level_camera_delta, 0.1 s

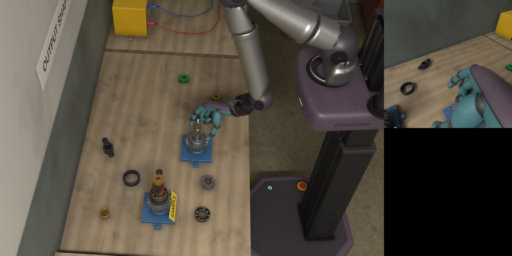R 57 1338 1049, -47 79 -39, -64 0 77, 44, tips 15 6 124, 16 87 126, 6 43 74, -10 40 67, -22 39 60. Base. Camera 1536, 2 78 62, 100 -2 0

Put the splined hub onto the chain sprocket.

R523545462497506504501t500499501i500500500m500500500r500500500l500500500 B500500500
